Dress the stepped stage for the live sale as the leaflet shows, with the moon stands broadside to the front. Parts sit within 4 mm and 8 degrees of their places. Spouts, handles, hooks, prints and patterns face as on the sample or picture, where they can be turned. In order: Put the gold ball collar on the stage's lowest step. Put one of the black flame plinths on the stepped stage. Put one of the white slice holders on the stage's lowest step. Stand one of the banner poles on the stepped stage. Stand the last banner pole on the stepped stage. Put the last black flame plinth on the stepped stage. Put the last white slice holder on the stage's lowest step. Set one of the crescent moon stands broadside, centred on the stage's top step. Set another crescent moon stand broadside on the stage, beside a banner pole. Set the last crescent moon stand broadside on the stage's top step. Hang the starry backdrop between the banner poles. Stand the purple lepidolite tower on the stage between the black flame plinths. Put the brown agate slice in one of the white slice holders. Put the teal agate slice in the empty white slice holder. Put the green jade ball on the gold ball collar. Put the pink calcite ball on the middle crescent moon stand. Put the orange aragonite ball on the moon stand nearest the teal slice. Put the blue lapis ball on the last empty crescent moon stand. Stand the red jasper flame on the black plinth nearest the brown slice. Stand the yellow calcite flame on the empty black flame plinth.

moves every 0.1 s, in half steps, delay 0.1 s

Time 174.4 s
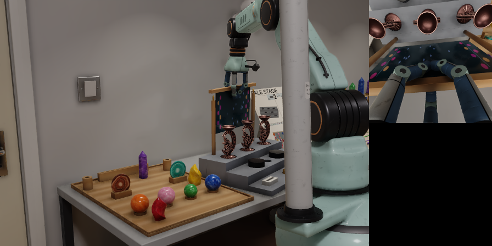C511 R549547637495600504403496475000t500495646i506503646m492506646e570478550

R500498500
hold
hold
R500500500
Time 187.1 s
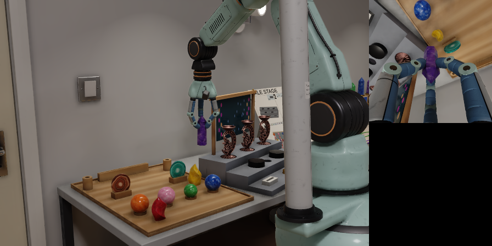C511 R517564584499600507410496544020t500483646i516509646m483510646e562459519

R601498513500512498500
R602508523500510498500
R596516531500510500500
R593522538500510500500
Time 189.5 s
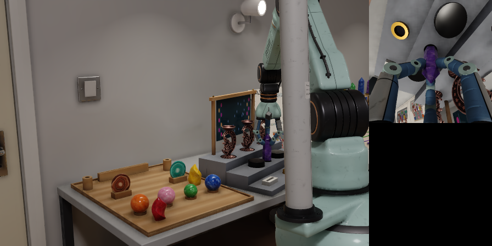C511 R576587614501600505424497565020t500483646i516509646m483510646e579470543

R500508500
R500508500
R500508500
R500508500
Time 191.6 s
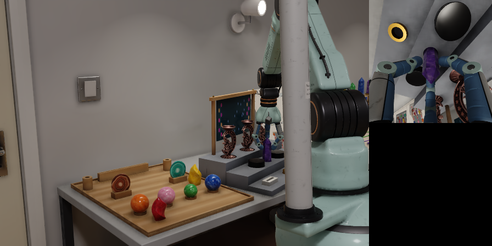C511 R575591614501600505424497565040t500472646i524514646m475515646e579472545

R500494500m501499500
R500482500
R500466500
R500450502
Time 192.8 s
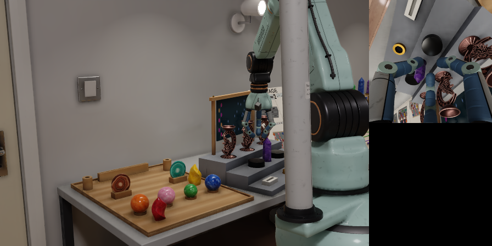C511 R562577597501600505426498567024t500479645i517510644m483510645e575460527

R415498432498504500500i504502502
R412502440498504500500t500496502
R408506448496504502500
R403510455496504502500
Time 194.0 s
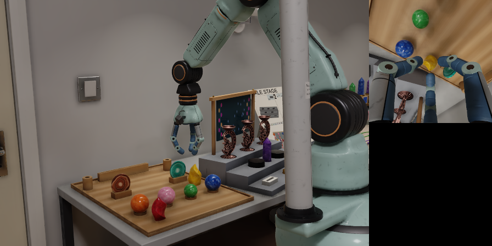C511 R497584569501600502434499575031t500476647i520511646m480512647e545468522

R393520483
R394518481500504502500
R394518481500506502500
R396518479
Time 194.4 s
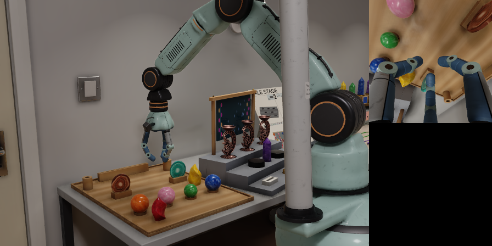C511 R476587565500600501436500577031t500476647i520511646m480512647e534476523

R400518479498502502500
R406516478
R423514481
R449512487
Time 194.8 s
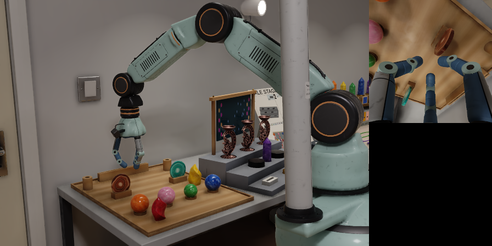C511 R452591560500600500438500578031t500476647i520511646m480512647e519491523

R473508492
R490502497
hold
R500500500
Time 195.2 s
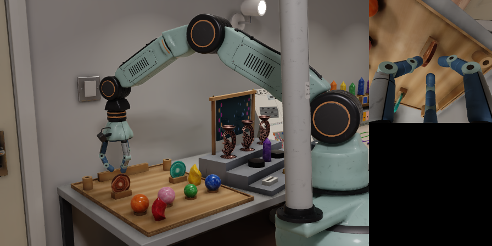C511 R447593558500600500438500578031t500476647i520511646m480512647e517493523

hold
hold
R500508500
R500518500502502500500
R500534500
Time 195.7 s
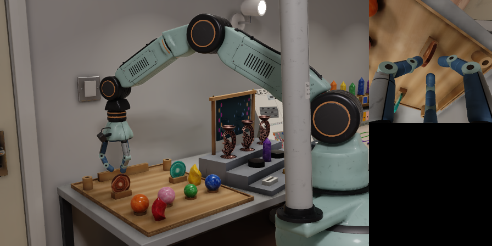C511 R447593558499600500438500578031t500476647i520511646m480512647e517494523

R500542500
R500538500
R500524500
R500512500
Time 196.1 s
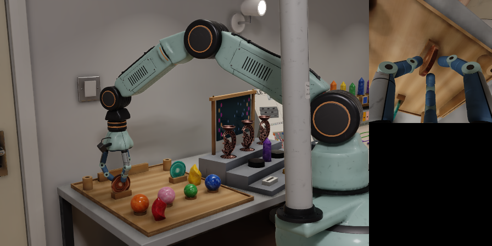C511 R446602558500600501438499579031t500476647i520511646m480512647e515498523

hold
hold
Rt500505500i496498500m504497500
hold
Rt500506500i496498500m504497500
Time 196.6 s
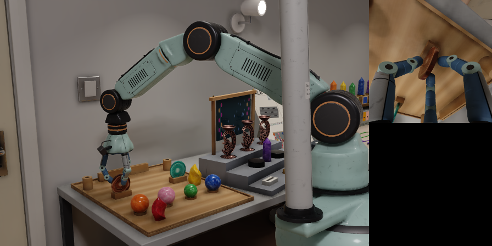C511 R446603558500600501438499579027t500479647i519511647m481511647e514498524

Rt500506500i496498500m505498500
Rt500505500i496498500m505498500
Rt500506500i496498500m505498500
Rt500506500i496497500m505497500
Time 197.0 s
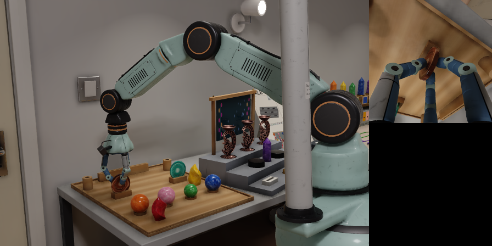C511 R446603558500600501438499579017t500485647i515509647m486508647e514498524

Rt500501500i496497500m505497500
Ri495497499m505496499
Ri494496499m506496499
Ri497498499m506496499
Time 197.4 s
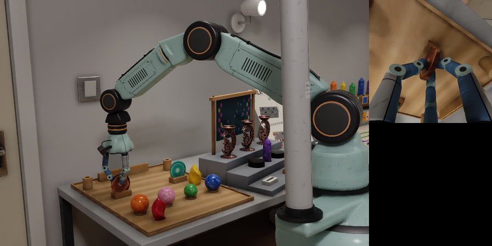C511 R446602558500600501438499579011t500486648i512507647m489507648e515498524

Ri500500499m506496499
Rt500508496i494496496m507495495
Rt500516492i484490490m516490488
Rt500524486i475485481m524485479
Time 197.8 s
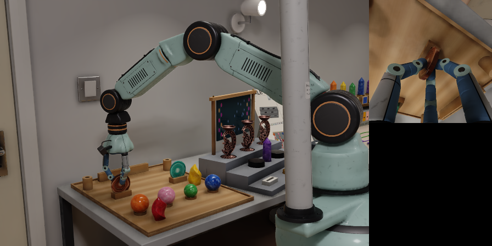C511 R447603558500600501438499579006t500486647i509505646m493505647e514498524

Rt500524486i475485481m525484479
Ri477485482m524484480
Ri478485482m523484480
hold
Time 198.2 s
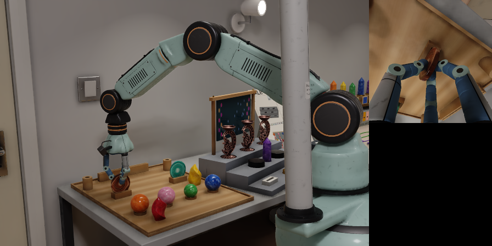C511 R447603558500600501438499579002t500487647i506505645m495505646e514498524

R500496500
R500490500
R500484500
R500480502
R500484502i479484483m523483480
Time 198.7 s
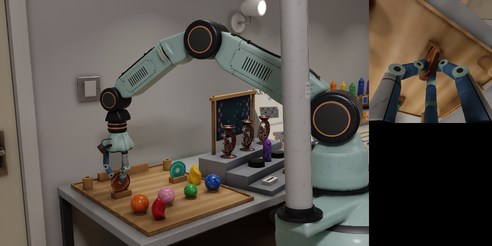C511 R447601558500600501438499579002t500487647i506505645m495505646e515497523

R500490500
R500494498
hold
hold
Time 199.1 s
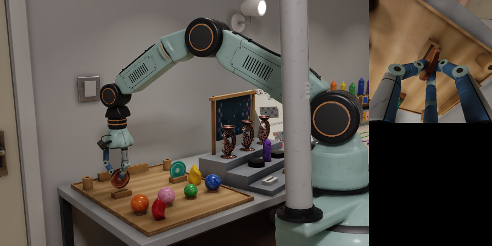C511 R446598558500600501438499579002t500487647i506504645m495505646e516496523

Rm522482480
hold
hold
R512496503
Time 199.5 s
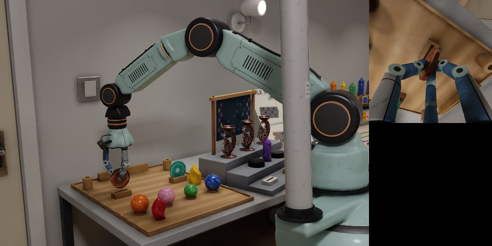C511 R447598558500600501438499579002t500487647i506504645m495504646e516496523

R528490506t500523486i480483483
R553484510
R575482515
R593480516
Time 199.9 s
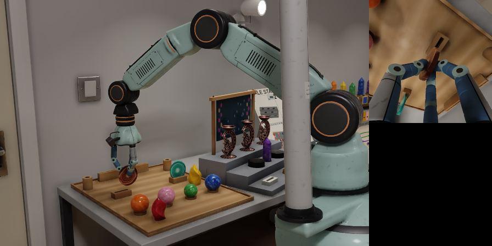C511 R455596560499600501438499579002t500487647i506504645m495504646e519491523

R601478517
R604476519
R602478519i481483483m521481480
R604480521
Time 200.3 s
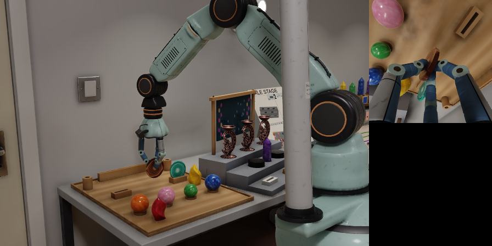C511 R479591564499600501438498579002t500487647i506504645m495504646e536475524

R604480521
R602480523500498498500
R600480523498496498500
R600482525498494498500
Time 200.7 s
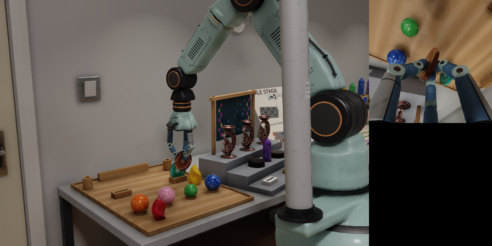C511 R502586569499600501437499578002t500487647i506504645m495504646e549466523

R602484527500494496500
R602486529500494496500
R600486531498494498500t500524485i482483484m520481481
R601488535498494498500
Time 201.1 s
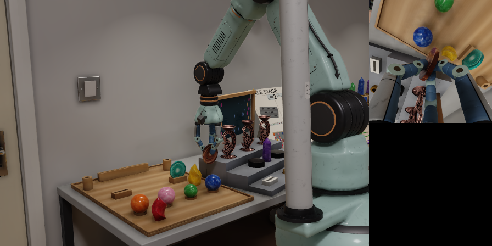C511 R524583575500600500434500575002t500487647i506504645m495504646e560462523

R601492537500494498500
R597494537500496498500
R597496539500496496500
R597498543500494496500
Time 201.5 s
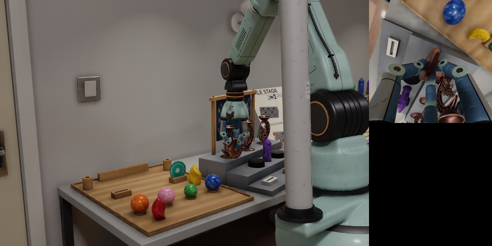C511 R546582584501600499431501572002t500487647i506504645m495504646e569460525

R596502548498494498500
R594504550498494498500
R594508550500494498500
R592510552500494498500i483483485m519481481
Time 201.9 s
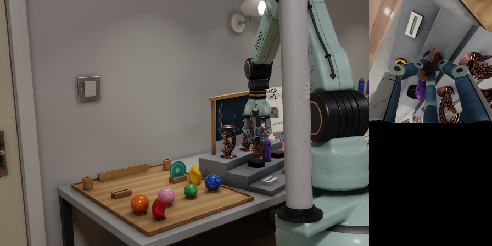C511 R565582593501600498428502569002t500487647i506504645m495504646e574461530

R590512554500494496500
R588516558
R586520558500496498500
R584522560
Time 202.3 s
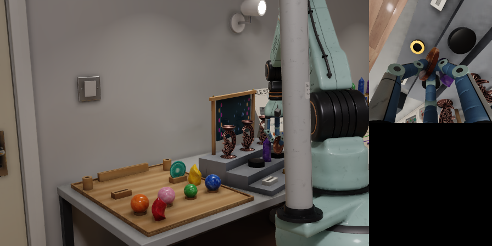C511 R587586606502600497425504566002t500487647i506504645m495504646e583468541

R583524562
R581526565
R579528563
R564528554
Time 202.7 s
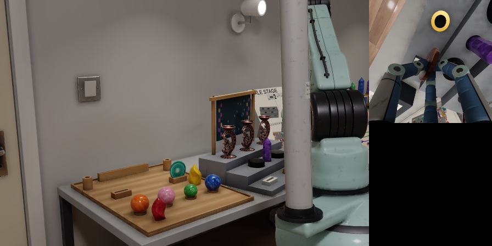C511 R603591618502600496425504566002t500487647i506504645m495504646e590475550

R551526545t500525484i484483486m518481482
R534520532
R524514522
R511506511
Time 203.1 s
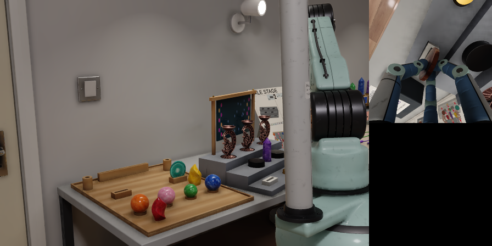C511 R613596627502600496425504566002t500487647i506504645m495504646e596485558

hold
hold
hold
R498502498502500500500
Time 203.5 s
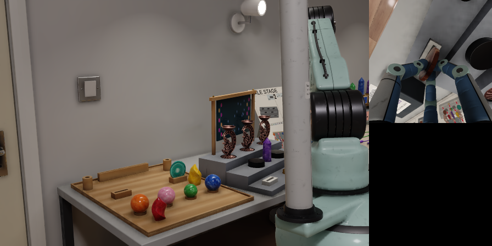C511 R614596628503600497425504566002t500487647i506504645m495504646e597486559

R498504498502500502500
R500506498502498502500
R500510498i485483487m517480483
R500510500
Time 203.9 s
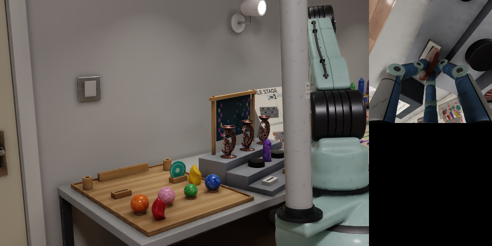C511 R614597627502600498424502565002t500487647i506504645m495504646e597486558

R500510500
R500510500
R500500500
hold
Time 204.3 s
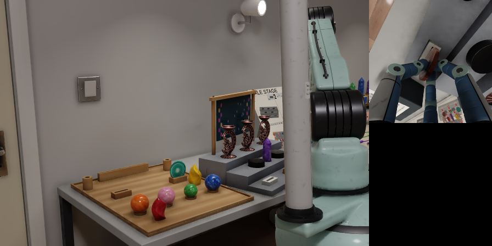C511 R613599627502600498424503565002t500487647i507504645m495504646e597486559

hold
hold
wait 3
R500498500502500502500
hold
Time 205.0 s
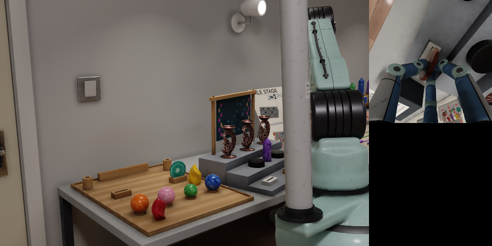C511 R613599627502600499424502565002t500487647i507504645m495504646e597486559

R502502500i486482487m516480484
R502508500500502502500
R500510500
R500510500
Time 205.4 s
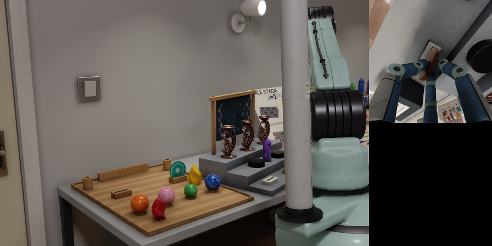C511 R614599627501600499424501565002t500487647i507504645m495504646e598486559

R500510500
R500510500
hold
R500500500
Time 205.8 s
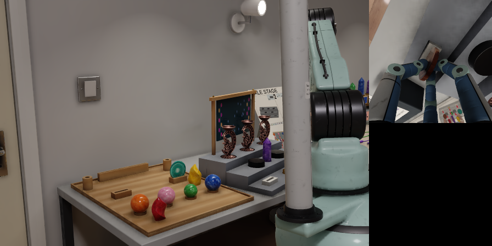C511 R614601627500600500425501566002t500487647i507504645m495504646e598487560

Rt500526483m515479484
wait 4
Rt500517491i491491494m509487492
Rt500503499i498498499m502498499
Rt500498500i501501500m499501500
Rt500496500i503502500m497502500
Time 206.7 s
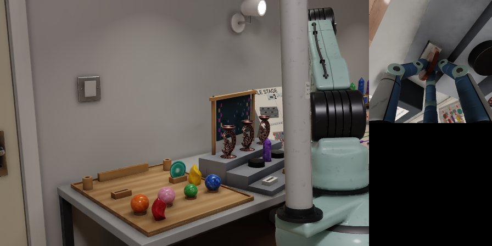C511 R614601627500600499425501566004t500486647i507504646m494504646e598487559

Rt500493499i508504500m490505499
Rt500489499i514507500m484508499
Rt500492500i512506501m487506501
Rt500498500i507504501m493504501
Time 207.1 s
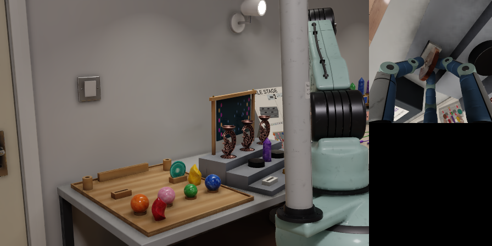C511 R614601627500600499425501566029t500475646i518510646m481511646e598487559

R500496500m498501501
R500484500
R500470500
R498460500
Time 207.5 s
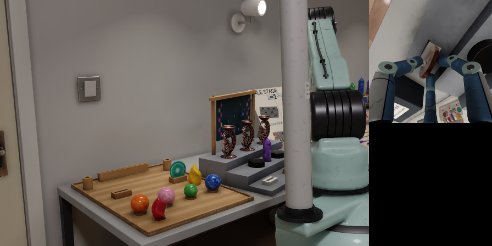C511 R614599628500600500425501566031t500476647i520512646m479512646e598487559

R491460493
R475470480
R456478467
R437476452
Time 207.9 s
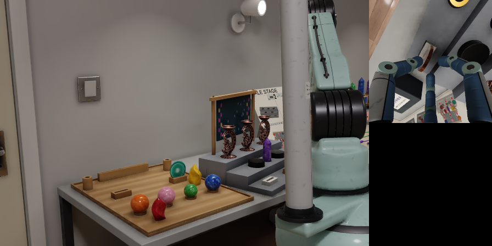C511 R608591623500600500425501566031t500477646i520512646m479512646e594479553

R428474441
R421474435
R421476435
R421476435
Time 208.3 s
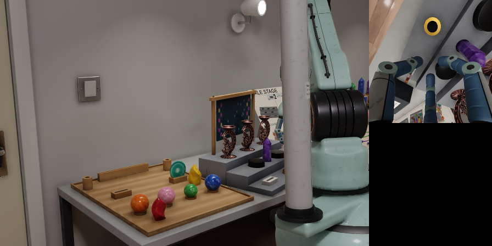C511 R594586612501600500425500566031t500477646i520512646m479512646e588471545

R423476435500500500500
R421478437500502500500
R420480439500504500500
R418482440498506502500
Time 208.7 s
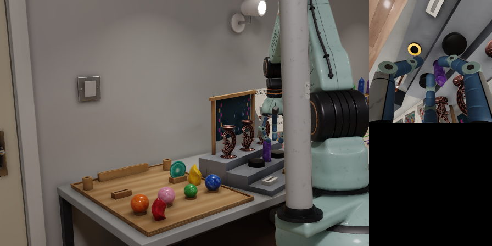C511 R576581598501600501425500567031t500477646i520512646m479512646e580463533

R418484442498506502500
R412486444500506502500
R408490450500506502500
R405494458498506500500
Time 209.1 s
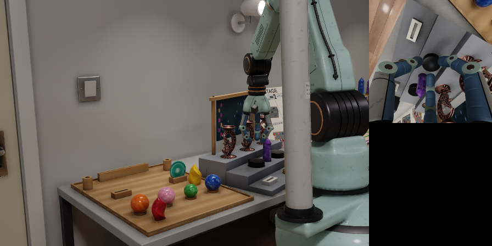C511 R555578584501600502429499570031t500477646i520512646m479512646e573457521

R403500467498506500500
R400506479498506502500
R399510489498506502500
R396516501500506502500
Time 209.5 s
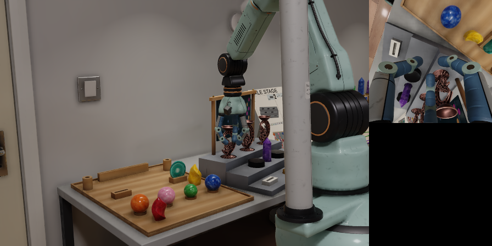C511 R536578579501600501432500573031t500477646i520512646m479512646e567458520

R397522513500506502500
R399526523498506502500
R404530531500506502500
R408532536500506502500
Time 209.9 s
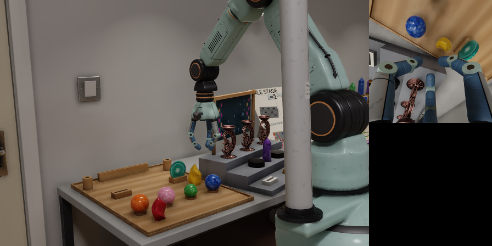C511 R514583582501600500435501576031t500477646i520512646m479512646e556465526

R415534542500506502500
R423534543500506502500
R437530538
R458524527502502502500
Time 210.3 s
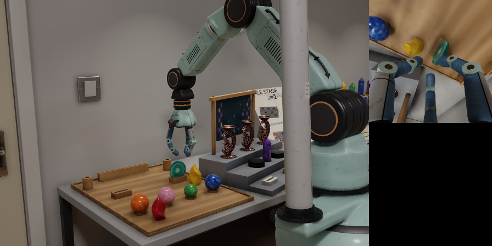C511 R496590590501600500439501579031t500477646i520512646m479512646e543477535

R479514513
R492506507
hold
R502500500500500500500
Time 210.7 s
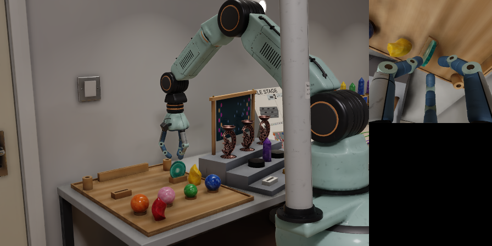C511 R491593593500600500439500580031t500477646i520512646m479512646e539483538

R502500500
R500504500
R500512500500498502500
R502522498500496502500
R502538498
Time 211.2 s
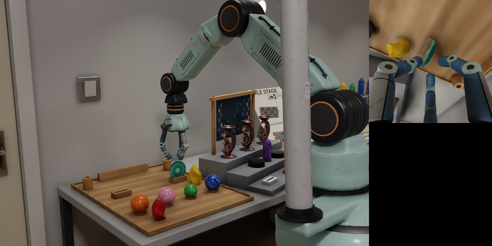C511 R491594593500600500439500579031t500477646i520512646m479512646e539483539

R500542500
R500534500
R500520500
hold
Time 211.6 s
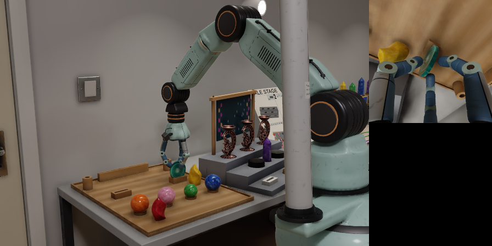C511 R492602593500600500438500578031t500477646i520512646m479512646e537487541

R500502500
Rt500503500i497499500m503498500
Rt500505500i496498500m504498500
Rm504498500
